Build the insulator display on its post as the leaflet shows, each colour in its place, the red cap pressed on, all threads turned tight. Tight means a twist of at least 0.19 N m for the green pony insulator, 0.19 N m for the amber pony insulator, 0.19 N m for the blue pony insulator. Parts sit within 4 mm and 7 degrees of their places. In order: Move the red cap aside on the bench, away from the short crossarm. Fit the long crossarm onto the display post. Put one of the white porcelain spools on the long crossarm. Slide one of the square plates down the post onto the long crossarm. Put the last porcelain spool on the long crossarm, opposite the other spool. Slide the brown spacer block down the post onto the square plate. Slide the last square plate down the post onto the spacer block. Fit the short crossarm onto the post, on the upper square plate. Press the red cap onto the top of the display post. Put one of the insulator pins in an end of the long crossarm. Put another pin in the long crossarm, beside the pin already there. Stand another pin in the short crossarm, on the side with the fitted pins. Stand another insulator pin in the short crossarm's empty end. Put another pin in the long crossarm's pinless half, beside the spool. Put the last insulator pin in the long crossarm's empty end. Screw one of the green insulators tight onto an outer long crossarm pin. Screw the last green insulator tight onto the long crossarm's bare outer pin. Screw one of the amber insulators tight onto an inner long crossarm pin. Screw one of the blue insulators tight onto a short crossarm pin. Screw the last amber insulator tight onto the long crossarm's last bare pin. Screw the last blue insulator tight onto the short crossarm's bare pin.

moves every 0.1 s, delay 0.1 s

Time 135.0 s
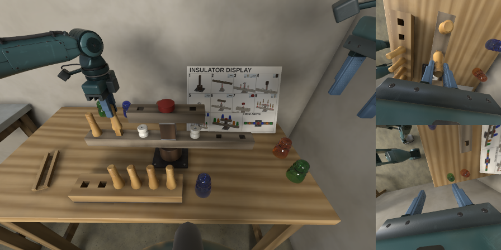C540 R575541314500600500501500600066e624517267 L436582362499600501505499600021e399525296 E500540

hold
hold
L500509500
L500517500
L500520500
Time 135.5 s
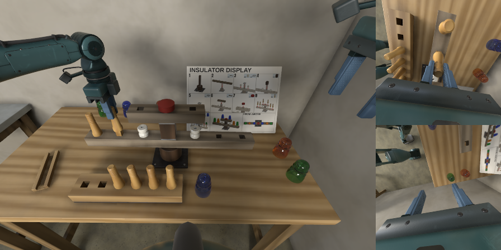C540 R575541314500600500501500600066e624517267 L436585362499600501505499600021e399525296 E500540

L500515501
L500509500
hold
hold
hold
L500500500500500500513
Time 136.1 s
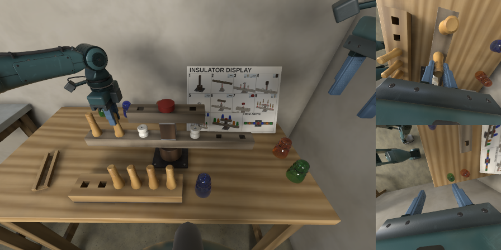C540 R575541314500600500501500600066e624517267 L436590362499600501505499600021e398528297 E500540

hold
hold
hold
L500493500
L500480500e501488498
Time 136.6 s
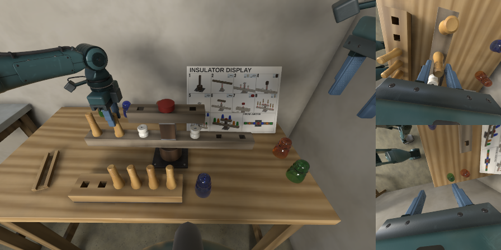C540 R575541314500600500501500600066e624517267 L436590362499600501505499600034e398528297 E500540

L501466493500500500504
L504459479
L507463464500499500508
L508475455
L508488454499499500500e480492479
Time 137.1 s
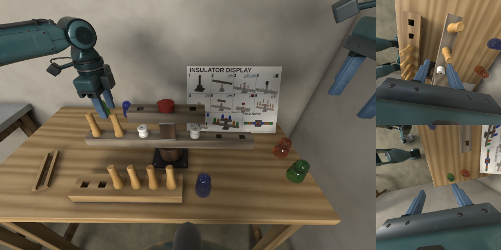C540 R575541314500600500501500600066e624517267 L438574352499600502504498600042e394521292 E500540

L507497460499499500500
L507507462499498500500
L508521459
L508533459499498500500
L507540463
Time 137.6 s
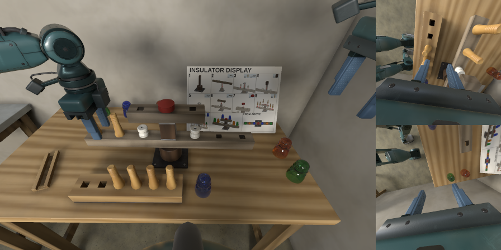C540 R575541314500600500501500600066e624517267 L442577330499600501502499600042e385521283 E500540

L505540474499499499500e493513495
L503534487e497509499
L501523496
L500511499
hold
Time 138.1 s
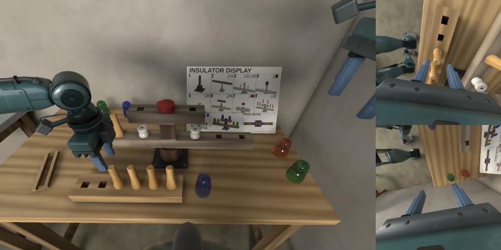C540 R575541314500600500501500600066e624517267 L444594321500600500501500600042e382527280 E500540

hold
L502509500
L503518499
L502525498
L501525499
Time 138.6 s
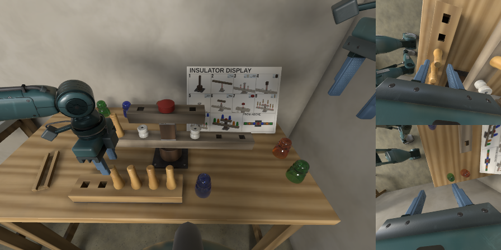C540 R575541314500600500501500600066e624517267 L445599320500600500501500600042e382528281 E500540

L500522500
L500515501
L500508500500500501500
hold
L500500500500500500500
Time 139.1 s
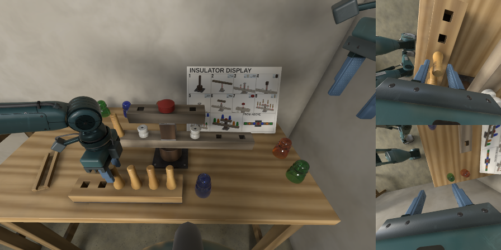C540 R575541314500600500501500600066e624517267 L445607320500600500501500600042e383532283 E500540

L500500500500500500493
hold
L500500500500500500493
hold
L500500500500500500493
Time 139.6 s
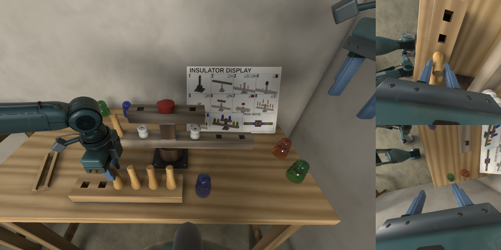C540 R575541314500600500501500600066e624517267 L445607320500600500501500600029e383532283 E500540

hold
L500500500500500500493
hold
hold
hold
L500487500
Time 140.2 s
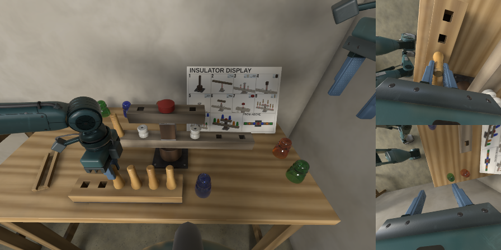C540 R575541314500600500501500600066e624517267 L445607320500600500501500600021e383532283 E500540

L500472500
L501457501e498482494
L502449503e500478495
L504441510e506476500
L507437517e511475505
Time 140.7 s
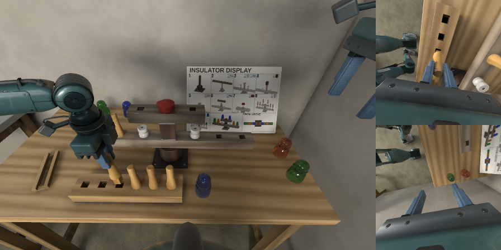C540 R575541314500600500501500600066e624517267 L445591321500600500501500600021e382526281 E500540

L509436521e516474509
L510436523500501500500e520474511
L511438526500501499500e524474513
L512442531e530475516
L516452541e539479522
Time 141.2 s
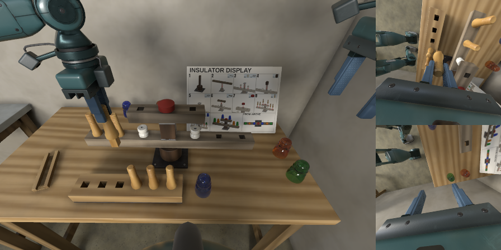C540 R575541314500600500501500600066e624517267 L449559332500600500501500600021e391513285 E500540

L520464549500500500500e548484527
L522482555e554492530
L521498554500500500500e554501528
L514514538
L506522520
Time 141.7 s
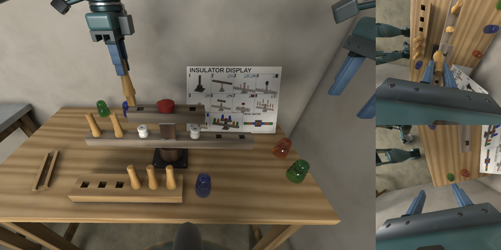C540 R575541314500600500501500600066e624517267 L459543357500600499501501600021e415506299 E500540

L500518507
hold
hold
hold
L501505499501500501500
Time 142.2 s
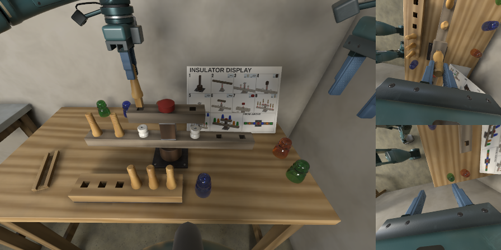C540 R575541314500600500501500600066e624517267 L461549362500600500501500600021e419509301 E500540

L501509499
L501510499501500501500
L500508500
L500505500
hold
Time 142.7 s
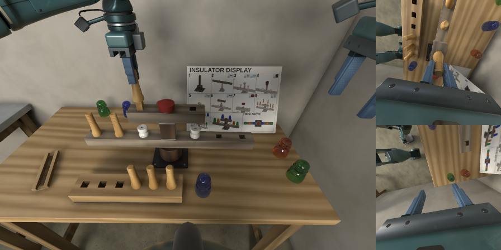C540 R575541314500600500501500600066e624517267 L461552361498600501501499600021e418510301 E500540

hold
L500500500
L500502500
L500509500
L500516500
L499519500
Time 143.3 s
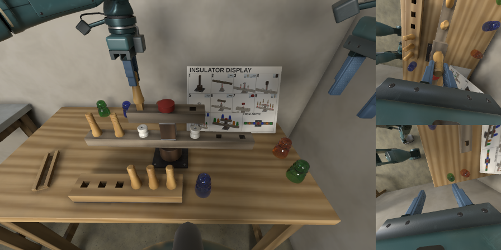C540 R575541314500600500501500600066e624517267 L461554361499600501501499600021e417511302 E500540

L499516501
L500509501
L500503500
hold
hold
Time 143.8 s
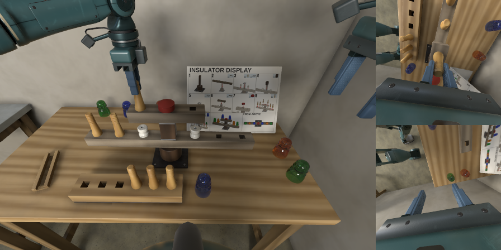C540 R575541314500600500501500600066e624517267 L461560362499600501501499600021e415514302 E500540

L500501500500500500513
hold
hold
hold
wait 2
L500497500
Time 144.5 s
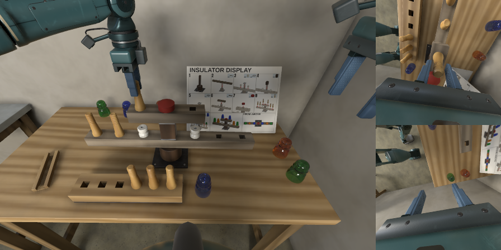C540 R575541314500600500501500600066e624517267 L461561361499600501501499600034e415514302 E500540

L500483500
L500468497500500500506e506483496
L499459480
L498459462500501500507
L495471453
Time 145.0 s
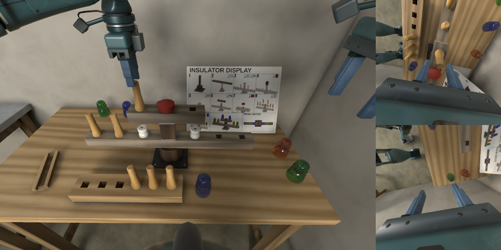C540 R575541314500600500501500600066e624517267 L461550358499600501501499600040e415509300 E500540

L495486452500500500500
L496505457e472498481
L497521462499499500500
L498542467
L498557472
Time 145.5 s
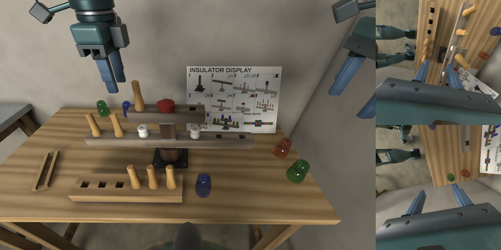C540 R575541314500600500501500600066e624517267 L459546336499600502501498600042e401506290 E500540

L498565477
L498567481e485524499
L499565483499499500500e489521500
L499561485
L500550491
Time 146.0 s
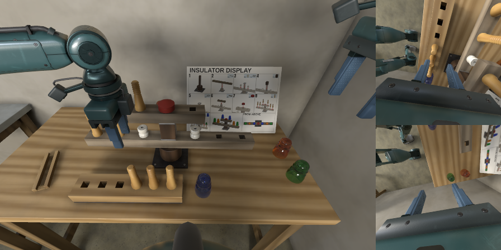C540 R575541314500600500501500600066e624517267 L458578324499600500501500600042e392518289 E500540

L500536496500500499500
L500518499
L499506500
L500500501
hold
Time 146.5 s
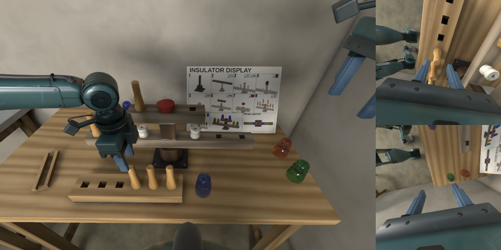C540 R575541314500600500501500600066e624517267 L458594321500600500501500600042e391525290 E500540

L501501500
L502509498
L503518497
L502524498
L500525500
L499522500
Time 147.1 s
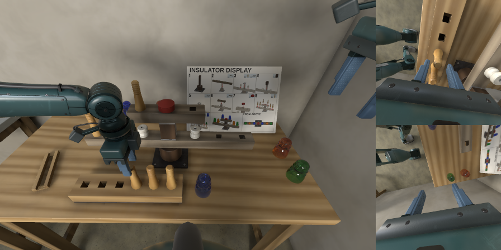C540 R575541314500600500501500600066e624517267 L459600320500600500501500600042e392527291 E500540

L500515500e503503503
L500507500
hold
hold
L500500500500500500493
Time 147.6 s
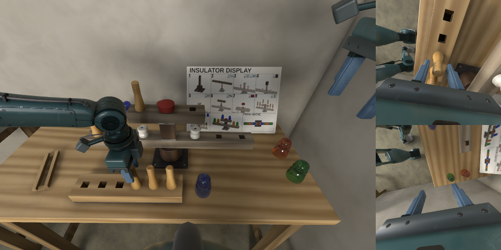C540 R575541314500600500501500600066e624517267 L459607320500600500501500600042e392530292 E500540

hold
hold
L500500500500500500493
hold
L500500500500500500493
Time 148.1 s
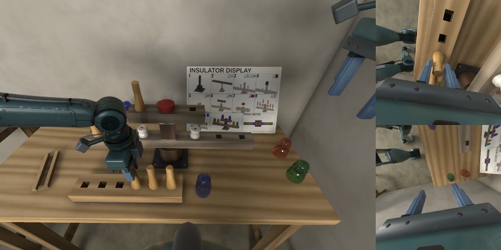C540 R575541314500600500501500600066e624517267 L459607320500600500501500600028e392530292 E500540

hold
L500500500500500500493
hold
hold
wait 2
L500487500
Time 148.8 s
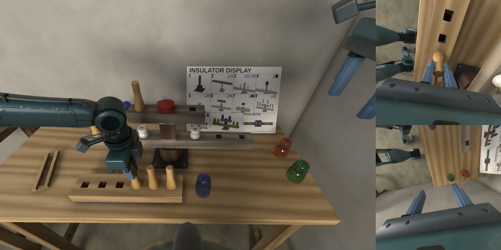C540 R575541314500600500501500600066e624517267 L459607320500600500501500600021e392530292 E500540

L500472500
L502457503500502500500
L505450507500506500500
L513447521500516500500
L521449534500527500500e527479515
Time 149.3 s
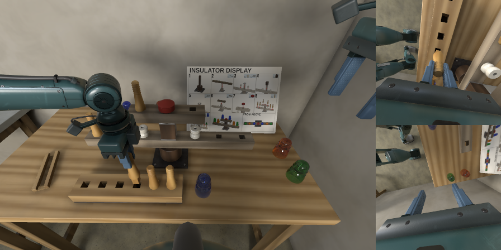C540 R575541314500600500501500600066e624517267 L459592322500600500504500600021e392524291 E500540

L528451539500533500500e536481520
L532451536500535500500e541482520
L537450526500537500500e543483518
R500500500 L543450516500537499500e545482514
L547452504501536499500e545481510
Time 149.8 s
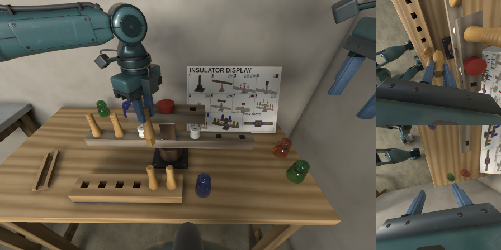C540 R575541314500600500501500600066e624517267 L474565339499600500557501582021e410514300 E500540

L548455496501534499500e546482507
L541462493500528500500e540485504
L532471494500521500500e532489501
L517484497500512500500e518494500
L506495499e506498499
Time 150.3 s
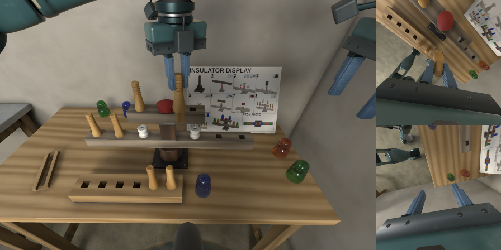C540 R575541314500600500501500600066e624517267 L496544338499600500591501542021e432506303 E500540

hold
hold
hold
B502503496
B505508490
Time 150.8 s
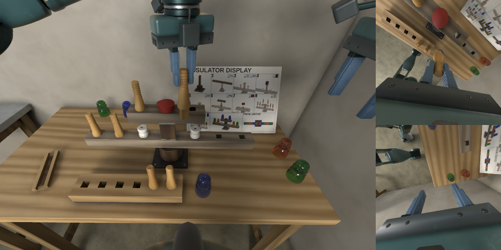C540 R575541314500600500501500600066e624517267 L497542338499600500592501538021e433505303 E500540

B508515482
B510521475
B513526468
B516529463
B518532459
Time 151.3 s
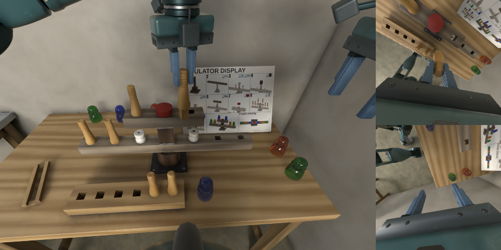C540 R575541314500600500501500600066e625517268 L497542338499600500592501538021e434505301 E500540

B519535455
B519536453
B520536453
B520536455
B519534457
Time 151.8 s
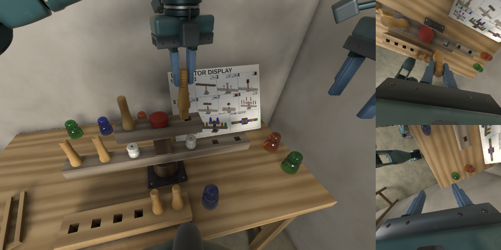C540 R575541314500600500501500600066e625517268 L497543338499600500592501538021e434505301 E500540

B517531460
B515528464
B512523470
B509518477
B506512484
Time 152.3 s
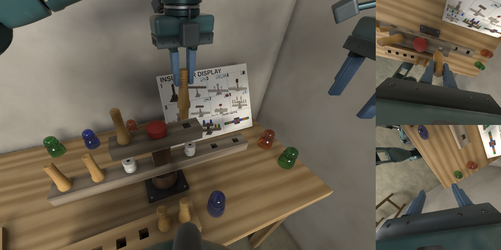C540 R575541314500600500501500600066e625517267 L497543338499600500592501538021e434505302 E500540

B503507492
hold
hold
hold
hold
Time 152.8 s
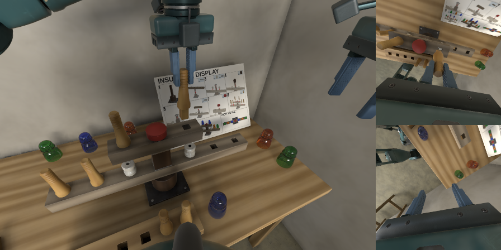C540 R575541314500600500501500600066e624517267 L497543338499600500592501538021e433505303 E500540

hold
L501506500
L502512500500501500500
L501515501
L500514501
L500509500
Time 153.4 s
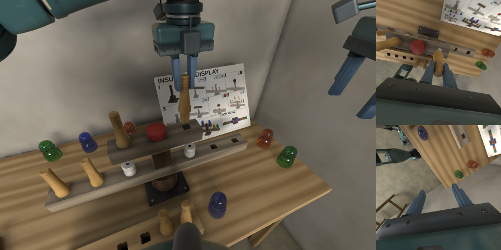C540 R575541314500600500501500600066e624517267 L498546338499600500593501537021e433507304 E500540

hold
hold
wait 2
L502504501501498499500
L503509502501496499500
L502511501
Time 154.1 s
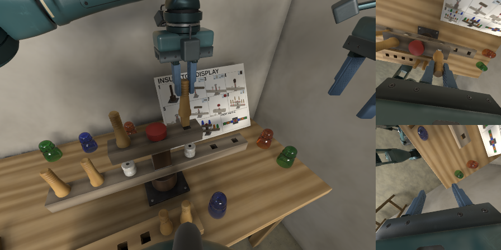C540 R575541314500600500501500600066e624517267 L498549338500600500592500538021e432508304 E500540

L501509501
L500506500
L500502500
hold
hold
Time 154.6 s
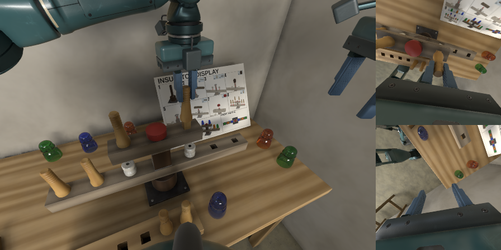C540 R575541314500600500501500600066e624517267 L499553339500600501591499540021e432510305 E500540

hold
hold
L501500499
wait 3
L500508499
L500516499
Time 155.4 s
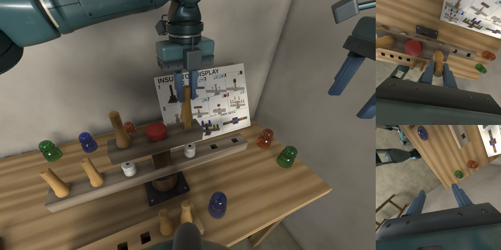C540 R575541314500600500501500600066e624517267 L499553338500600501591500540021e432510305 E500540

L500520500
L500517500
L500510500
hold
hold
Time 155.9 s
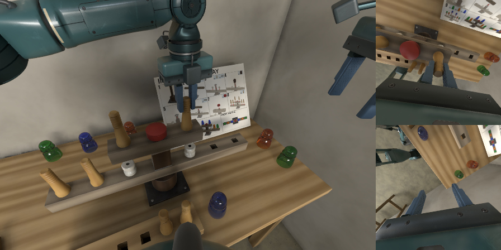C540 R575541314500600500501500600066e624517267 L499561338500600501591499540021e431514306 E500540

hold
L500501500500500500513
hold
hold
hold
R498501499 L500497500
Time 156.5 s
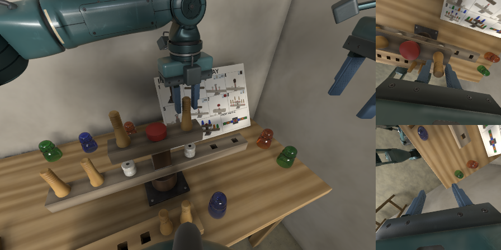C540 R575541314500600500501500600066e624517267 L499561338500600501591499540034e431514306 E500540

R487507496500498500500 L500483500e503489496
R474514493500496500495 L496469499
R460521488500495500500 L478466492500497500500
R450526485500494500497 L457472486500493500500
R443529483500493500500e481492525 L441482481500491500500e446492480
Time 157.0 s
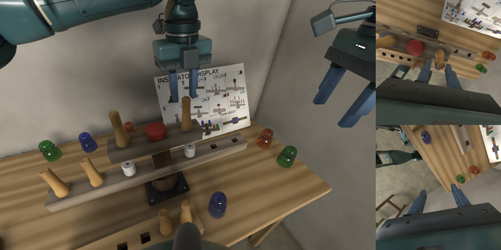C540 R565546311500600500497500600061e622517270 L495551337500600501591499542034e428508304 E500540

R442529483500492500496e476490529 L435489479500490500500e441497475
R443530483499492501500e471491532 L433494478499490501500e441502471
R443530483499492501497e465493535 L433494478499490501500
R443530484500493501500e459494536 L433494478499490501500
R443530484500493501497e452496536 L433494477500490500500
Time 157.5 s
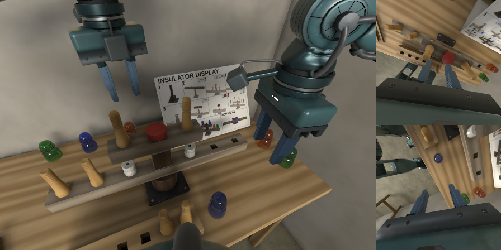C540 R536562303501600500483500599051e608513286 L463545327500600501582499557034e399508290 E500540

R443530483500492501500 L434494477500490500500
R443530483500492500497 L436495478499490501500e462515458
R443530484500493500500 L445495482499492501500e472512463
R443530485500493501497 L458496486499494500500e481510472
R446529486500493501500 L477498492
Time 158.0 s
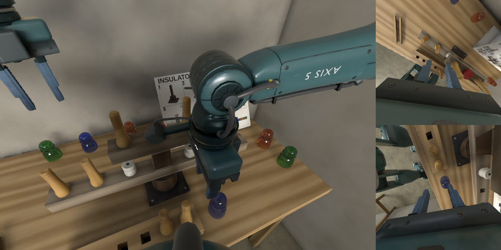C540 R507577294501600500470500596045e580512303 L431542315500600501572499570034e378515269 E500540

R452528487500493501500 L492500498
R468528492 L499500500500500501500
R485526497
R497517501
hold
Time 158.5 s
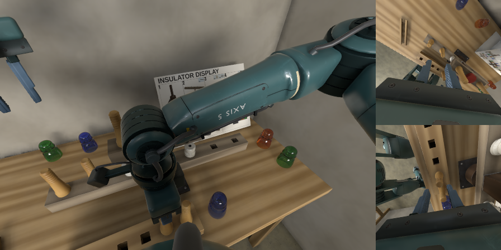C540 R487592289500600500462501593042e557519309 L425541313500600500570500572034e375517265 E500540

hold
hold
R499509502
R498518503
R499524502
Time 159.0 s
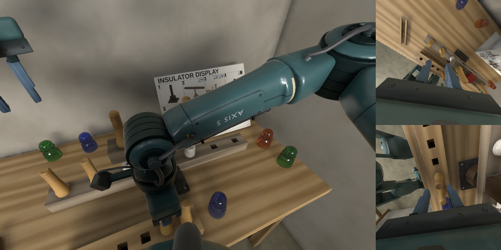C540 R487594289500600500462500593042e556521309 L425541313500600500570500572034e375517265 E500540

R500524500
R500520499
R500515500
hold
R500503500
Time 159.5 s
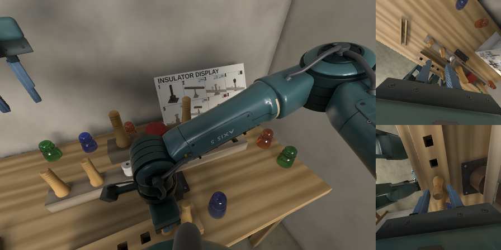C540 R486605290500600500462500593042e554527310 L425541313500600500570500572034e375517265 E500540

hold
R500500500500501500493
hold
R500499500500500500500
R500500500500500500493
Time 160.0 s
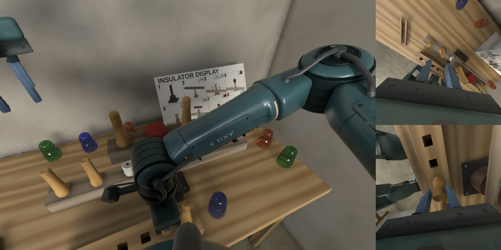C540 R486606290500600500463500593035e554527310 L425541313500600500570500572034e375517265 E500540

hold
R500500500500500500493
hold
R500500500500500500493
hold
